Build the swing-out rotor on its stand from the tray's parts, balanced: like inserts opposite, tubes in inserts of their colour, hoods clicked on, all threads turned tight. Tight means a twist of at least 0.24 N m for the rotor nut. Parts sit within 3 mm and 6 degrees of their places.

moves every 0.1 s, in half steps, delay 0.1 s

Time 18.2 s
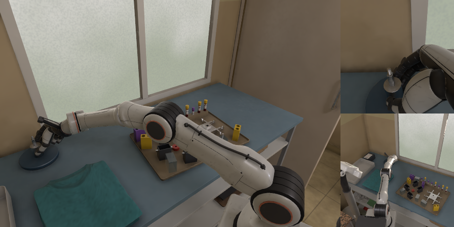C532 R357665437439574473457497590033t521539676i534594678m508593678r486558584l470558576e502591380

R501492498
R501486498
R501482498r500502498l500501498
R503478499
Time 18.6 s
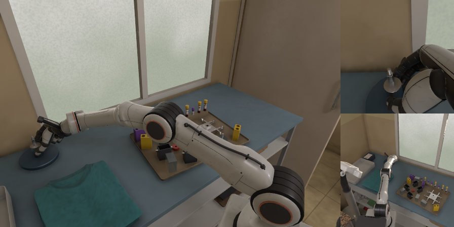C532 R357665437439574473457498590033t521539676i534594678m508593678r486558581l469559573e502591380

R503474499
R503472499
hold
hold
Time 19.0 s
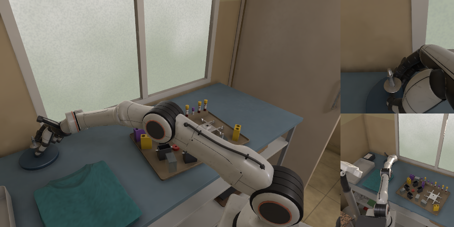C532 R357665437440575473457498590033t520539676i534595678m508594678r486560579l469559572e502590380

R504472500
R509472501
R512472503
R516472505
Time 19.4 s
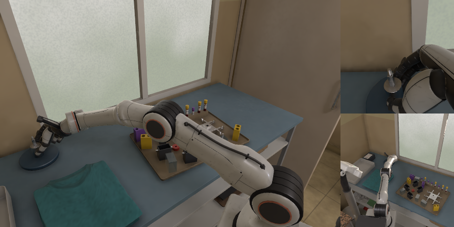C532 R357665436440575473457498590033t520540676i534595678m508594678r486560579l469559572e502589379

R516474508
R516474508
R516474508
R518472509
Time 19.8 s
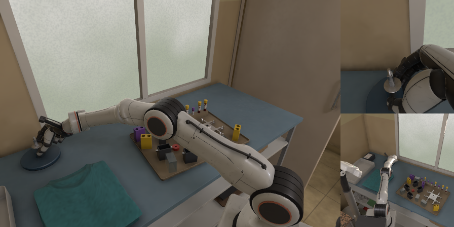C532 R359665436440575472456498590033t520540676i534595678m508594678r486560579l469559572e503587379

R519472512
R519474512
R517474511
hold
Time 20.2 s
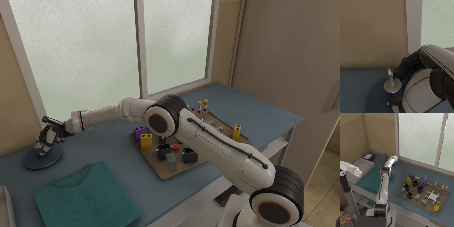C532 R362665436440575472456498590033t520539676i534595678m508594678r486560579l469559572e504585380

hold
hold
R511474512
R520474513
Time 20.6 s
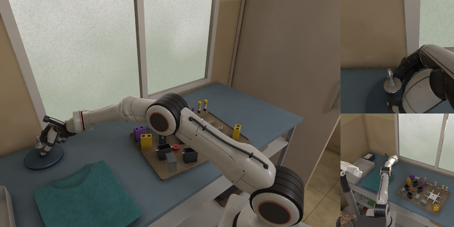C532 R362665437440575472456498590033t520539676i534595678m508594678r486560579l469559572e505584380

R536474518
R547474522501498503500
R557474526
R561474527
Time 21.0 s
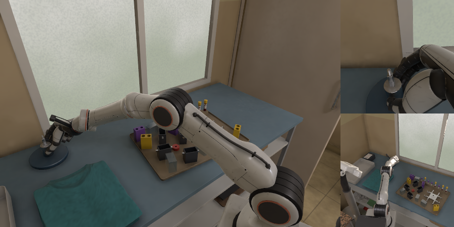C532 R369665438440575472455498589033t520539676i534595678m508594678r486560579l469559572e507580380

R564476526502498501500
R562476525
R563476523501498503500
R563478523499498502500
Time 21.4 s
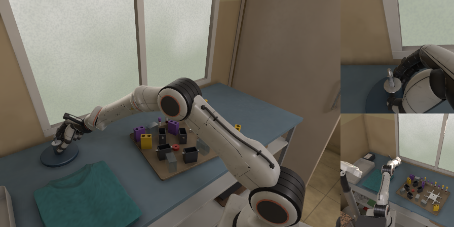C532 R380665442440575471454497589033t520539676i534595678m508594678r486560579l469559572e513573382

R564478521499496502500
R563478520
R564478519
R564480519501498503500
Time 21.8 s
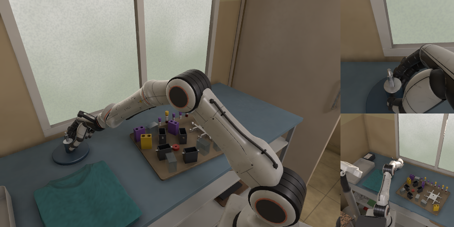C532 R391665445441575470453498588033t520539676i534595678m508594679r486560579l469559572e519567383

R562480518
R564480519499498502500
R565480517
R563480516500498500500
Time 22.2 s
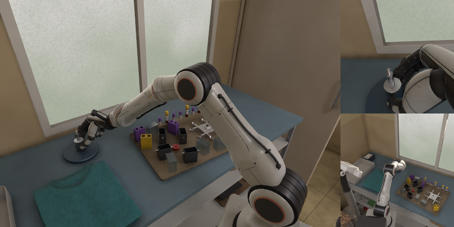C532 R404665448441574469451498587033t520539676i534595678m508594679r486560579l469559572e526561385

R561482515
R563482513501498503500
R564482514499498502500
R564482514
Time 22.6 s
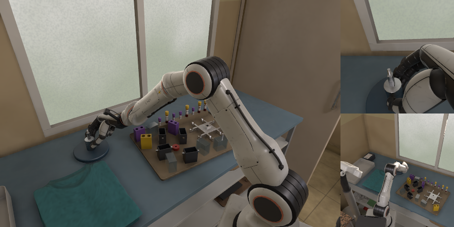C532 R416665450441575469450497587033t520539676i534595678m508594679r486560579l469559572e532557385

R564482514499498502500
R563484513
R561484512
R555484511500498500500
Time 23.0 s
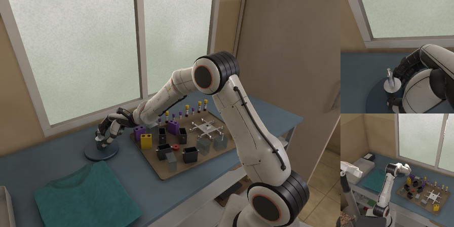C532 R426665451441574468449497586033t520540676i534595678m508594679r486560579l469559572e536555386

R543484510
R530484509
R519490507
R513494506
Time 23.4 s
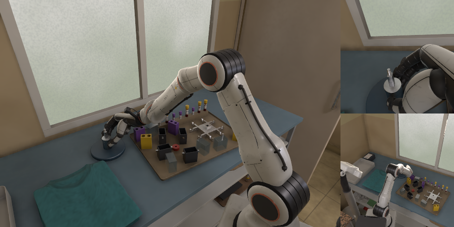C532 R432665452442574467448497586033t520540676i534595678m508594679r486560579l469559572e539553386

R508498505
R508500505
hold
hold
R503498499500500500500
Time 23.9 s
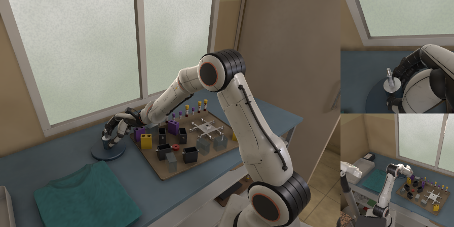C532 R432665452442574467448497585033t521539676i534595678m509594678r486560579l469559572e539554386

hold
hold
hold
R501498498500500500500
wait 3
Rt502521494i498489497m500488496
Rt501506499i499497499m500496499
Rt500499500i500501500m500501500
Rt500499500i500501500m500501500
Rt500499500i500502500m500502500
Rt500498500i500502500m500502500r501500500l499500500
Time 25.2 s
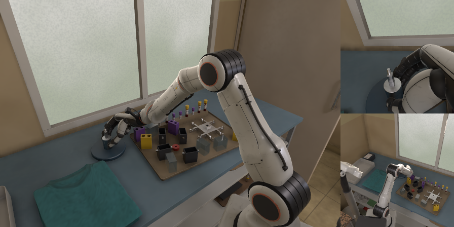C532 R432665452442574467448497585038t520537676i534597678m509596679r486560579l469559572e539554386

Rt500494500i500506500m500507500r501499502l500499502
Rt501490500i500508500m500511499r500499505l500498505
Rt501493500i500506499m500508499r499498505l502496506
Ri499503500m500503500r499498510l501498507
hold
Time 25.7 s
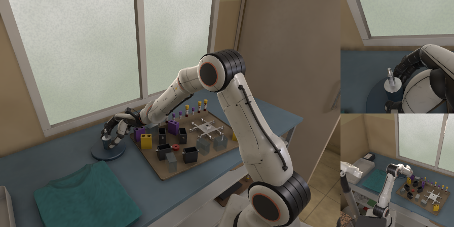C532 R432665452442574467448497585055t521528676i534605678m509606678r486558585l469556577e539554386

Rm500499500l500500504
Ri500499500r500500503
Rr500500503l501500502
Rl501500502
R504496500l501500502
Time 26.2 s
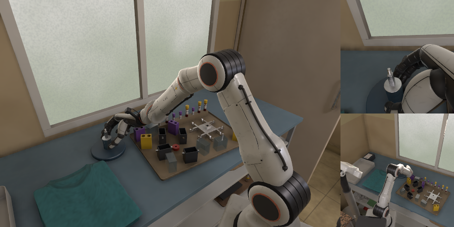C532 R432665452442574467448497585055t521528676i533605678m509605678r486557593l469556582e539554386

R515490507
R525480513500502500500
R533464518
R538450519501500498500
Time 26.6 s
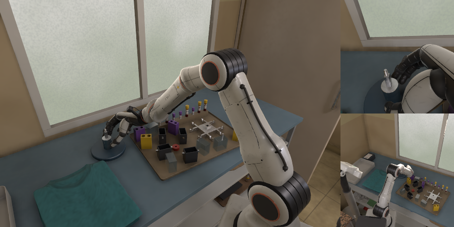C532 R435663454442574467448497586055t521528676i534604678m509605678r486557594l470556584e541553386

R540444518504500493500
R538444512506500487500
R533448507510500480500
R527454503514500478500
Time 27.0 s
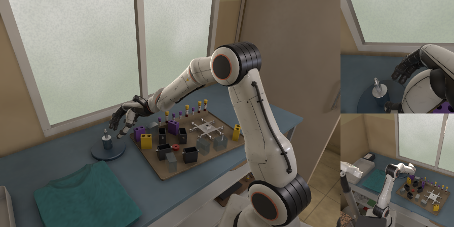C532 R444651458446579470449497586055t521528676i534604678m509605678r486557594l470556584e548545379

R517464499512500481500
R512474500507500488500
R507488500
R503496499501498498500
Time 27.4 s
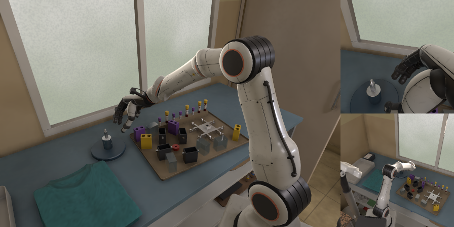C532 R448645459455586477449497586055t521528676i534604678m509605678r486557594l470556584e551542375

hold
R501498498
Rt500500501i500501500
Rt500494502i499508502m500493496
Rt500481503i496521503m499471479
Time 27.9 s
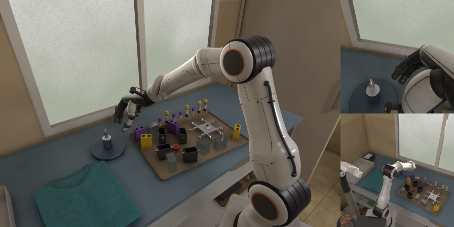C532 R448645458455586476449497586055t521528677i534605678m509605678r486557594l470556584e551542375

Rt501469501i492534500m499462455
Rt501467499i493533497m500467438
Rt500474496i492522495m501484455
Ri495510497
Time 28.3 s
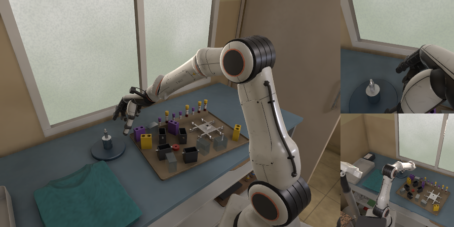C532 R448645458455586476449497586087t522494678i526643678m508563621r486557594l470556584e551542375

Rm501499492
Rm500501494
hold
R503494499t500508501i500497501m500501498
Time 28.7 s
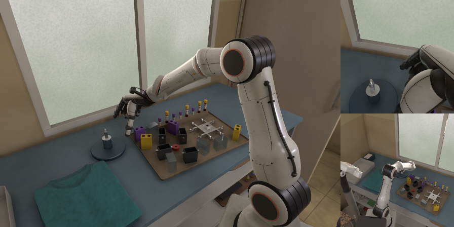C532 R448645458455586476449497586099t521485675i522648676m509561606r486557594l470556584e551542375

R511486502501500498500t500513502i499492502
R525476506502500497500t500516501i500489502
R554474512504500493500t500512500i500489501
R579480521505500492500t500510500i500489500
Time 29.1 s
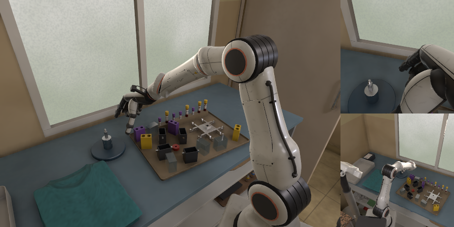C532 R452642460457587477449497586079t521500677i521638679m509562605r486557594l470556584e554540373

R593488525505500489500t500511500i500490500
R599496526506500487500t500506500i500490500
R601500528507498485500t500504500i500491500
R601504528507498485500t500502500i500497500
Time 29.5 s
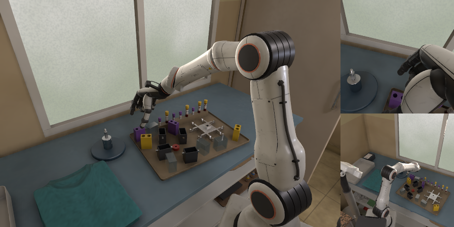C532 R469640465463591481449497586063t521510677i521627678m509562605r486557594l470556584e559538370

R601506528506500487500i500497500
R601506528506500487500t500503500i500498500m500500499r500500499
R599506527507498485500t501512500i501488500m500500496r500500496l500500497
R599506527505498484500t500501500i500500499m500500501r499500500l500500501
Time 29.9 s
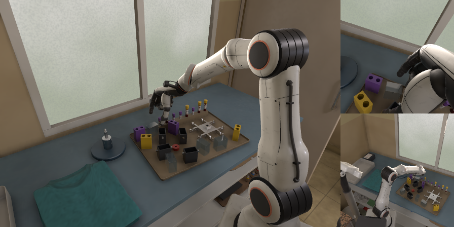C532 R494642472472595487449497586057t521513677i522621678m509562605r486557594l470556584e566537369

R599506527505500484500t500498500m500500501r500500501
R599506527507500485500i499506500
R601506528507500485500
R601506528507500485500
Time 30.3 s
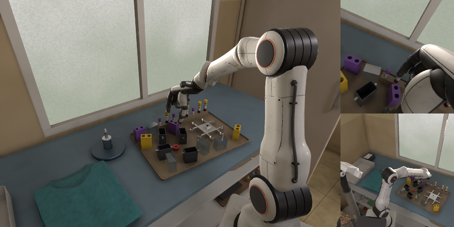C532 R513643478480598490448498586056t522514677i521621678m509562605r486557594l470556585e569536368

R601506528507500485500
R597508525506498487500
R598510528506498487500
R596516527507500485500
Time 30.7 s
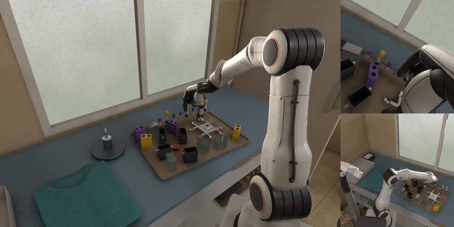C532 R538646485490599496447499585057t522513677i521621678m509562605r486557594l470556585e574537371

R587530524506500487500
R573538520506500490500
R549538512505500492500
R521530504
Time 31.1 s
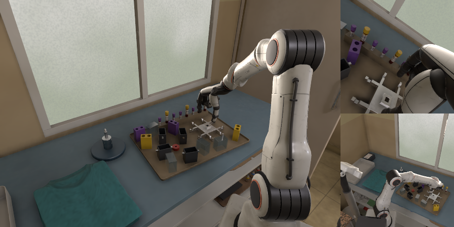C532 R556652491498600500447499585057t522513677i521621678m509562605r486557594l470556585e577539375

R506518499
hold
hold
hold
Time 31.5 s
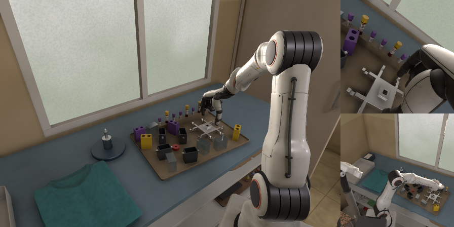C532 R558656491499600501447499585057t522513677i521621678m509562605r486557594l470556585e577539376

hold
hold
R497498498
hold
hold
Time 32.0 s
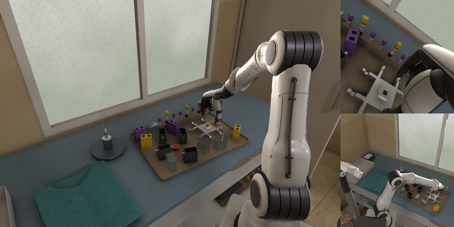C532 R557655491499600501447499585057t522513677i521621678m509562605r486557594l470556585e577539376

R499500497
R498508499
R498518499
R499534502
R498546503
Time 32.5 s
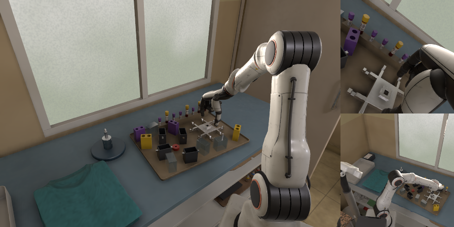C532 R557658491499600501447499585057t522513677i521621678m509562605r486557594l470556585e577540377

R496554502
R496550502
R498538499
R499524497
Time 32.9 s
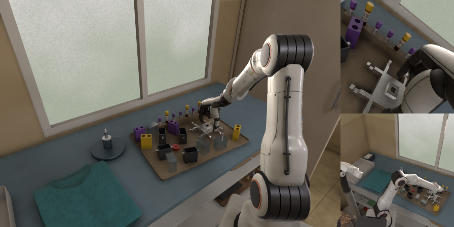C532 R556669492500600500447500585057t522513677i521621678m509562605r486557594l470556585e577543384

R499510497
R499502497500500500500
hold
Rt499503500i500498500
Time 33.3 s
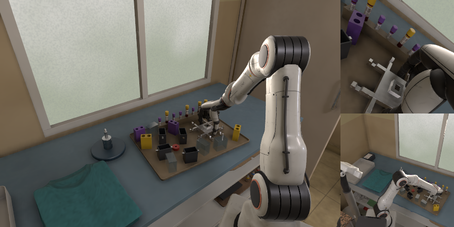C532 R556672492499600500447499585057t522513677i521621678m509562605r486557594l470556585e577544386

Rt499505500i500496500
Rt500505500
Rt500504500i500496500
Rt500504500i500496500
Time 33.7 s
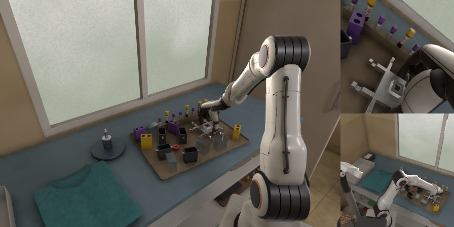C532 R556672492499600500447500585051t521517677i521617678m509562605r486557594l470556585e577544386

Rt500499500i500496500
Rt501505499i501495499r500500499l500500499
Rt501518498i502482498m500500496r500500496l501500497
Rt502531495i503470495l501501496
Rt502534494i503467494m500500495r500500496l501501496
Rt502536493i503465493m500500495r500500496l501501496
Rr500500496
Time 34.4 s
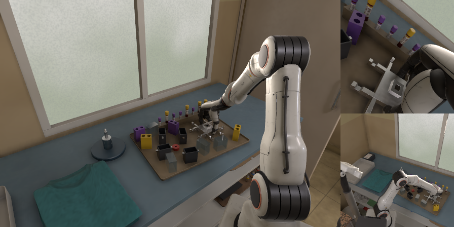C532 R556672492499600500447500585047t521520676i521614678m509562601r486557590l470557581e577544386

Rm500500496r500501496l500501497
Rm500500496r500501496l500501497
hold
R500496500m500500496r499501496l500501497
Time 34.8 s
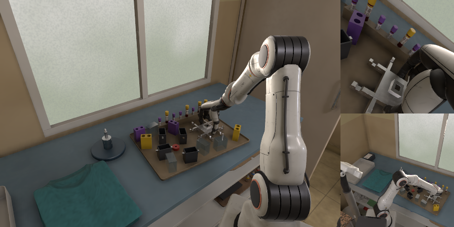C532 R556672492499600500447500585047t521520676i521614678m509562595r486558584l470558576e577544386

R500482500m500500496l500501497
R497462498
R489432495m500501497r500502498l500501498
R478404491
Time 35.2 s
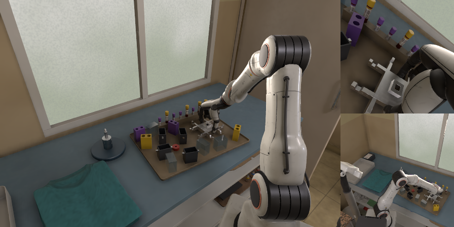C532 R556668492499600500447500585047t521520676i521614678m509562590r486558581l469559573e576542382

R457400485500498500500
R439410481500496500500m500501500r499502499
R419430475500494500500
R408444471
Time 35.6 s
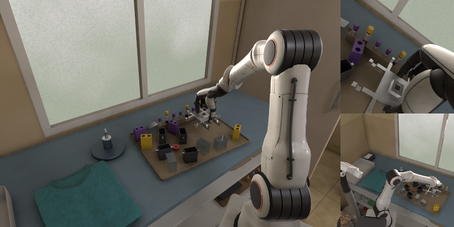C532 R545649489499600501446499584047t521520676i521614678m509564589r486561580l469560572e573537371

R401462466500496500500
R398474467500494500500
R395484465499494502500
R395486465499494502500
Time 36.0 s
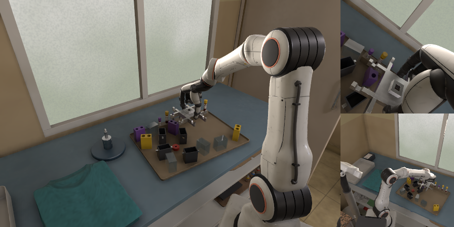C532 R527643483500600501443499582047t521520676i521614678m509564589r485561580l469560572e570536366

R396486466499494502500
R396486466501494503500
R396486466501494503500
R395486465
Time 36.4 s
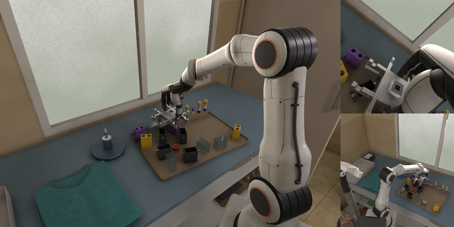C532 R501641475500600500440500580047t521520676i521614678m509564589r485561580l469560572e564536365

R396486466501496503500
R397488464501494503500
R396488466501494503500
R396488466501494503500
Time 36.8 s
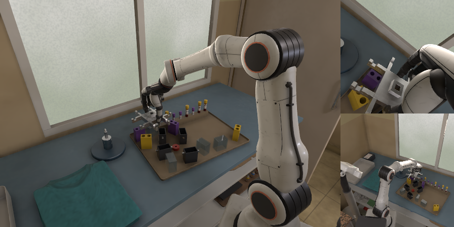C532 R478639467500600500437500578047t521520676i521614678m509564589r485561580l469560572e557537366

R399486465501494503500
R399486465501494503500
R396486466
R396490466499496502500
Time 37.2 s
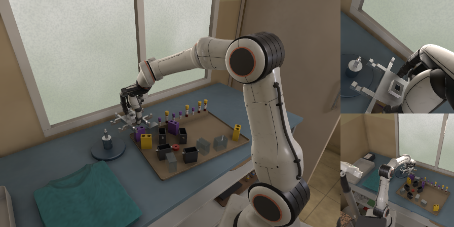C532 R458638461500600500434499575047t521520676i521614678m509564589r485561580l469560572e551540368

R401494466501494503500
R409498469501494503500
R437504477
R464508487501498503500
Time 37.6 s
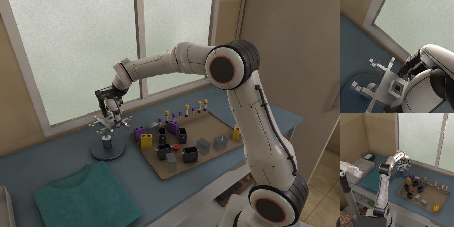C532 R434638453500600500431500573047t521520676i521614678m509564589r485561580l469560572e538546370

R489506495
hold
hold
hold
